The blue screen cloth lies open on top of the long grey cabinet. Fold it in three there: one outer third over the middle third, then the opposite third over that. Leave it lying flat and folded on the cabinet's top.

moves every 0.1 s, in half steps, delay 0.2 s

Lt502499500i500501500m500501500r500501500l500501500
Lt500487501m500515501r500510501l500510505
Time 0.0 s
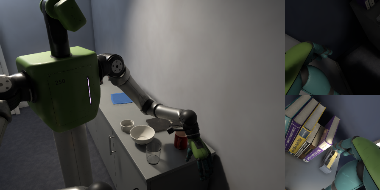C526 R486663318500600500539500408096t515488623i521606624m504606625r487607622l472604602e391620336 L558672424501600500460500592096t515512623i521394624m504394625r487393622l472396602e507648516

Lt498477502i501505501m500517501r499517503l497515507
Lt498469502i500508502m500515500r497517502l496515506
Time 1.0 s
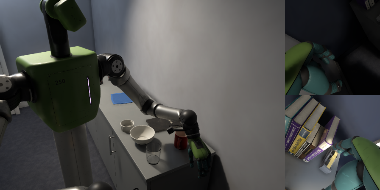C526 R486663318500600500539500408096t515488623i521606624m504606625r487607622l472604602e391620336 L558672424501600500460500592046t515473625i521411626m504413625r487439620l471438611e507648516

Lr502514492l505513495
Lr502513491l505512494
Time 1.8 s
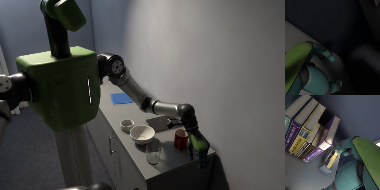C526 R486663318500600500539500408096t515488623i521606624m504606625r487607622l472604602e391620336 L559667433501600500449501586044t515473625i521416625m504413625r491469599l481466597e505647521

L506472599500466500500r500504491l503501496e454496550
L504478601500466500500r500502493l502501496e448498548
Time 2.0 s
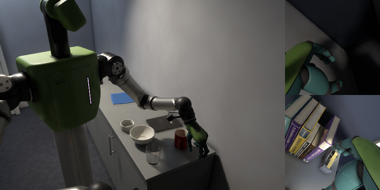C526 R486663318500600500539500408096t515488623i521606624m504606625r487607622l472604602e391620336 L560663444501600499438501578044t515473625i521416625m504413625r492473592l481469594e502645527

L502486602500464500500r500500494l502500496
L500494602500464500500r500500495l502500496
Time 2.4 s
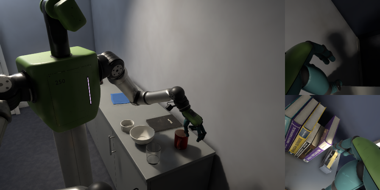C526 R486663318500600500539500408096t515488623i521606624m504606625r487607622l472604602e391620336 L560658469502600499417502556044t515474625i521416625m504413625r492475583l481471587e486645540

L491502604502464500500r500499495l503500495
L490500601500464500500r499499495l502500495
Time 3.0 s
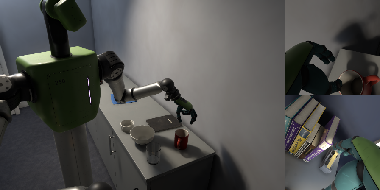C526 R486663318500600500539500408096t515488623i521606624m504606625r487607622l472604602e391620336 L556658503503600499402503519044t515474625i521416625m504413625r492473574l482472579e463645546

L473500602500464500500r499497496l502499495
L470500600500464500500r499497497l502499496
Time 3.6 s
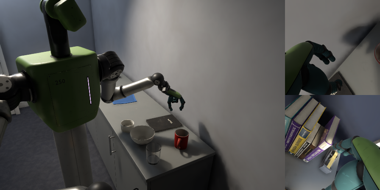C526 R486663318500600500539500408096t515488623i521606624m504606625r487607622l472604602e391620336 L547658536503600501402503479044t515474625i521416625m504413625r491468566l482471571e444644544

L454500593502466500500l501498496
L452500592502466500500l501498496
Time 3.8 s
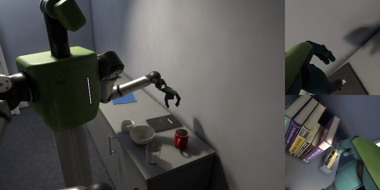C526 R486663318500600500539500408096t515488623i521606624m504606625r487607622l472604602e391620336 L542658547503600501406503466044t515474625i521416625m504413625r490466564l481470569e439644543

L448502590502464498500l501498496
L445502588502464498500l501498496
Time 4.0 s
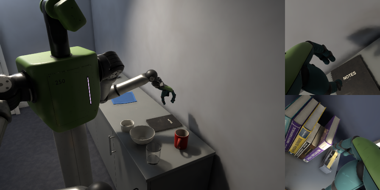C526 R486663318500600500539500408096t515488623i521606624m504606625r487607622l472604602e391620336 L538658555503600501410504457044t515474625i521416625m504413625r490466563l481469567e436643542

L443500586502464500500l501498496
L441500585502464500500l500498496
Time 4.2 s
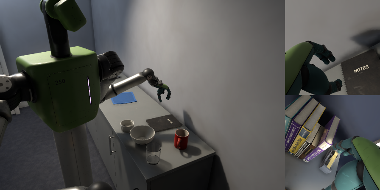C526 R486663318500600500539500408096t515488623i521606624m504606625r487607622l472604602e391620336 L530658567504600502419505442044t515474625i521416625m504413625r490465563l481468564e430643539

L437500581500466500500l500498497
L433500581500464500500l500498497
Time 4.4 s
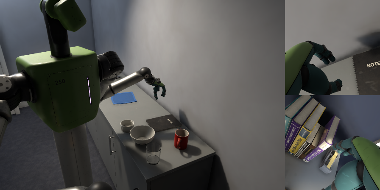C526 R486663318500600500539500408096t515488623i521606624m504606625r487607622l472604602e391620336 L524658576504600503427505431044t515474625i521416625m504413625r490465563l480467562e427642538

L431504579502464500500
L429506576502466500500
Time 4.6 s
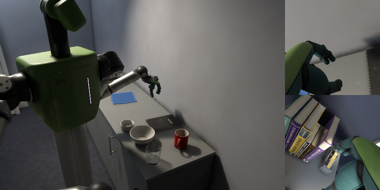C526 R486663318500600500539500408096t515488623i521606624m504606625r487607622l472604602e391620336 L516658585503600503437505422044t515474625i521416625m504413625r490465563l480466560e424641537

L428510572502466500500e507526468
L428518570502464500500e536552451
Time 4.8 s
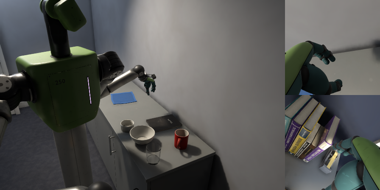C526 R486663318500600500539500408096t515488623i521606624m504606625r487607622l472604602e391620336 L508659594503600504448505415044t515474625i521416625m504413625r490466563l480465559e422641535

L430530564502464500500e553558446
L429538562502464502500e554550452
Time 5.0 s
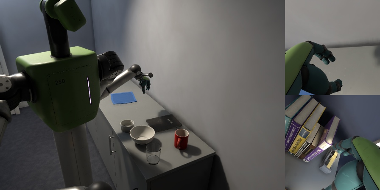C526 R486663318500600500539500408096t515488623i521606624m504606625r487607622l472604602e391620336 L500661602503600505460506408044t515474625i521416625m504413625r490466563l480465559e425646530

L429546558502466502500e535530469
L429550554502466502500
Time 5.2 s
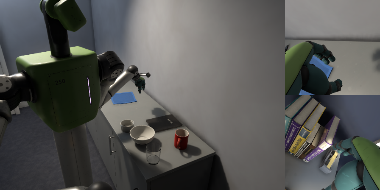C526 R486663318500600500539500408096t515488623i521606624m504606625r487607622l472604602e391620336 L492665609502600505473506404044t515474625i521416625m504413625r490466563l480465559e431652525

L429554552502464500500
L430560550502464500500
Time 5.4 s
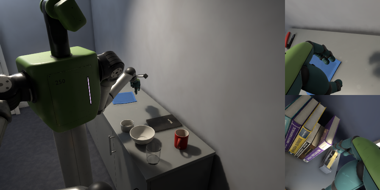C526 R486663318500600500539500408096t515488623i521606624m504606625r487607622l472604602e391620336 L484670615501600506486506401044t515474625i521416625m504413625r490466563l480465559e433653523

L434562547502466502500
L436564543502466502500
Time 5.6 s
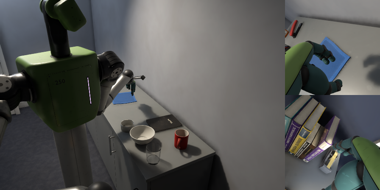C526 R486663318500600500539500408096t515488623i521606624m504606625r487607622l472604602e391620336 L478675619501600506496506400044t515474625i521416625m504413625r490466563l480465559e433653523

L447558536502468500500
L460548527502476500500
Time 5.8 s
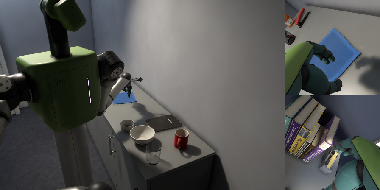C526 R486663318500600500539500408096t515488623i521606624m504606625r487607622l472604602e391620336 L469684625499600506513506401044t515474625i521416625m504413625r490466563l480465559e435654523

L472532518502484500500
L489514507
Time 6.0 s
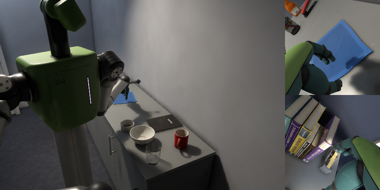C526 R486663318500600500539500408096t515488623i521606624m504606625r487607622l472604602e391620336 L464689628499600506522506403044t515473625i521416625m504413625r490466563l480465559e437655523

hold
hold
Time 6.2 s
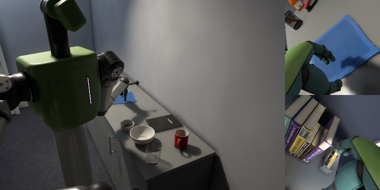C526 R486663318500600500539500408096t515488623i521606624m504606625r487607622l472604602e391620336 L462691629499600507525507403044t515474625i521416625m504413625r490466563l480465559e437655523

L502500500498500500500
L502510504492500499500
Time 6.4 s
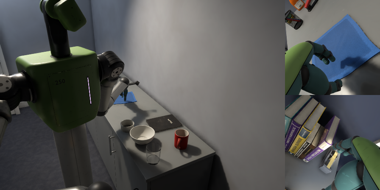C526 R486663318500600500539500408096t515488623i521606624m504606625r487607622l472604602e391620336 L462691629499600507525507403044t515474625i521416625m504413625r490466563l480465559e437655523

L503522510486500497500
L503530510486500497500
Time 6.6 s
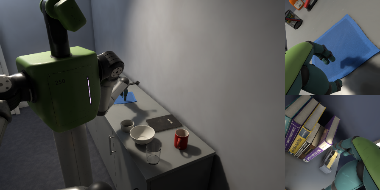C526 R486663318500600500539500408096t515488623i521606624m504606625r487607622l472604602e391620336 L463692629499600504525504403044t515474625i521416625m504413625r490466563l480465559e438654524

L502530504490500497500
L502524502
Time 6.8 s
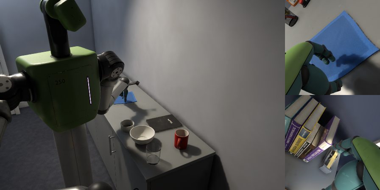C526 R486663318500600500539500408096t515488623i521606624m504606625r487607622l472604602e391620336 L463695631500600498525498403044t515474625i521416625m504413625r490466563l480465559e439653527

L500518502
L500512500
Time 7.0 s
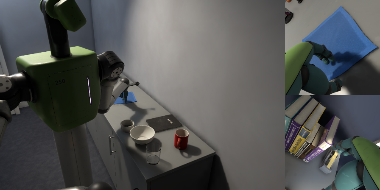C526 R486663318500600500539500408096t515488623i521606624m504606625r487607622l472604602e391620336 L463698631501600497525496403044t515474625i521416625m504413625r490466563l480465559e439653528

hold
hold
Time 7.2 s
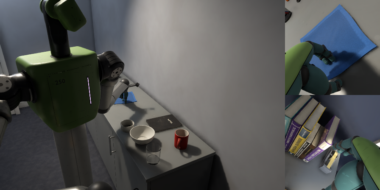C526 R486663318500600500539500408096t515488623i521606624m504606625r487607622l472604602e391620336 L463699631501600497525497403044t515474625i521416625m504413625r490466563l480465559e440653528

L500504500
L500504498
L501504490
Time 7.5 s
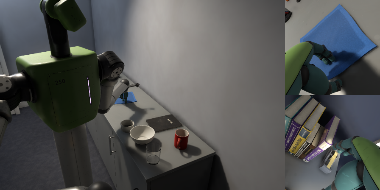C526 R486663318500600500539500408096t515488623i521606624m504606625r487607622l472604602e391620336 L463699631501600497525497403044t515474625i521416625m504413625r490466563l480465559e440653528

L504504478
L509504467
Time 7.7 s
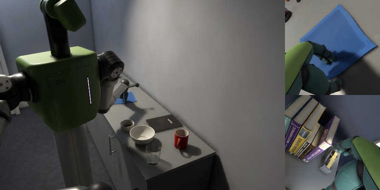C526 R486663318500600500539500408096t515488623i521606624m504606625r487607622l472604602e391620336 L463699631501600497525497403044t515473625i521416625m504413625r490466563l480465559e439654527

L511504459
L512504457
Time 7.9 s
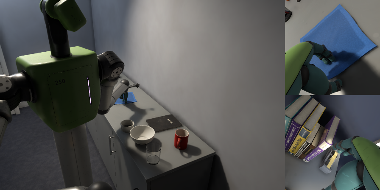C526 R486663318500600500539500408096t515488623i521606624m504606625r487607622l472604602e391620336 L464700629501600497525497403044t515474625i521416625m504413625r490466563l480465559e439654526

L512504457
L511506463502500500500e507516462
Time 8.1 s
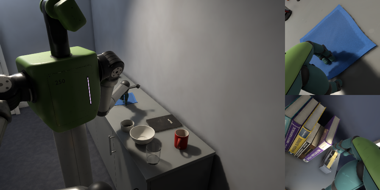C526 R486663318500600500539500408096t515488623i521606624m504606625r487607622l472604602e391620336 L465700623501600498525497403044t515474625i521416625m504413625r490466563l480465559e439656520

L509506469506500502500e515518459
L506512478510500503500e519516459
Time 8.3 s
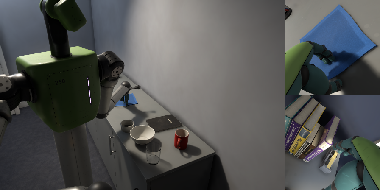C526 R486663318500600500539500408096t515488623i521606624m504606625r487607622l472604602e391620336 L466700619501600498525498403044t515474625i521416625m504413625r490466563l480465559e439658516

L503516490514500503500e519514465
Le512508479
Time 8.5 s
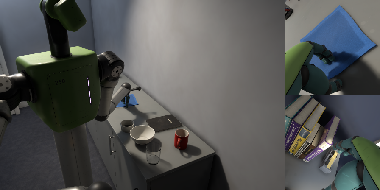C526 R486663318500600500539500408096t515488623i521606624m504606625r487607622l472604602e391620336 L467700616500600501525502403044t515474625i521415625m504413625r490466563l480465559e441660512

Lt501501500
L498514498500500502500
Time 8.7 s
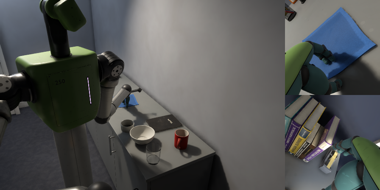C526 R486663318500600500539500408096t515488623i521606624m504606625r487607622l472604602e391620336 L467700616499600507525507403043t514473624i521416625m504413625r490466563l480465559e442661509

L498514498t502502500
Lt503501500
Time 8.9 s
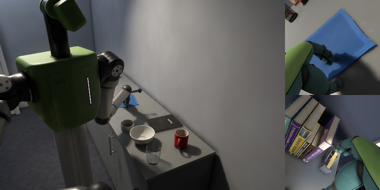C526 R486663318500600500539500408096t515488623i521606624m504606625r487607622l472604602e391620336 L467700616499600507525507403043t514473624i521416625m504413625r490466563l480465559e442661509

Lt502493500
Lt502483499
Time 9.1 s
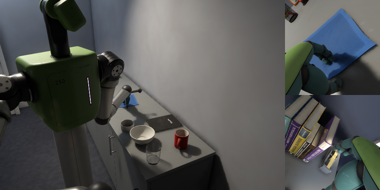C526 R486663318500600500539500408096t515488623i521606624m504606625r487607622l472604602e391620336 L467700616498600507525507403044t515473624i521416625m504413625r490466563l480465559e442661509

Lt501483499
Lt500485498
hold
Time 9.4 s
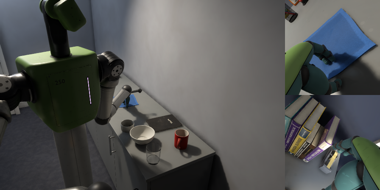C526 R486663318500600500539500408096t515488623i521606624m504606625r487607622l472604602e391620336 L467700616498600507525507403037t516466624i521416625m504413625r490466563l480465559e442661509

Lt499494499
Lt500493499
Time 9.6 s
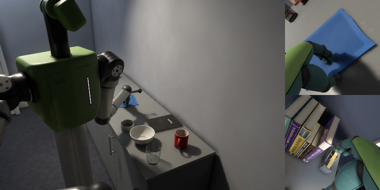C526 R486663318500600500539500408096t515488623i521606624m504606625r487607622l472604602e391620336 L467701616498600507525507403027t516457623i521416625m504414625r490466563l480465559e442661509

Lt501493499
Lt502494499
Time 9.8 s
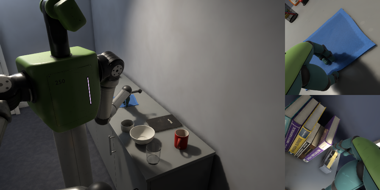C526 R486663318500600500539500408096t515488623i521606624m504606625r487607622l472604602e391620336 L467701616498600508525508403025t515455622i521416625m504414625r490466563l480465559e442661509

hold
Lt502498499
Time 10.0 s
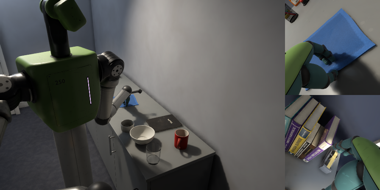C526 R486663318500600500539500408096t515488623i521606624m504606625r487607622l472604602e391620336 L467701616498600508525508404020t516451622i521417625m504414625r490466563l480465559e442661509

hold
hold
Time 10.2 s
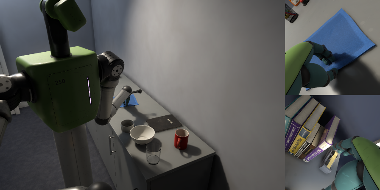C526 R486663318500600500539500408096t515488623i521606624m504606625r487607622l472604602e391620336 L467701616498600508525508404017t518447621i521417625m504414625r490466563l480465559e442661509

Lt503488491
hold
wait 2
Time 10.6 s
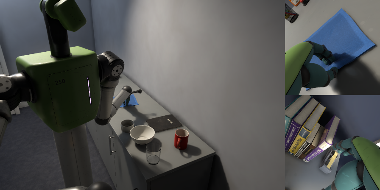C526 R486663318500600500539500408096t515488623i521606624m504606625r487607622l472604602e391620336 L467701616498600508525508404011t519441617i521417625m504414625r490466563l480465559e442661509

hold
hold
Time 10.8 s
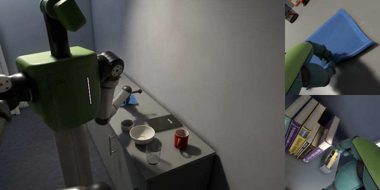C526 R486663318500600500539500408096t515488623i521606624m504606625r487607622l472604602e391620336 L467701616498600508525508404005t521435612i521417625m504414625r490466563l480465559e442661509

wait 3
Li500512500m500508500
Li501508502
Li501508502
Li500509501
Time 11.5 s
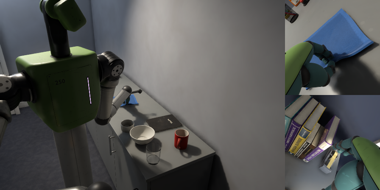C526 R486663318500600500539500408096t515488623i521606624m504606625r487607622l472604602e391620336 L467701616498600508525509404002t521435612i521420626m504417625r490466563l480465559e442661509

Li500513499
Li500514499
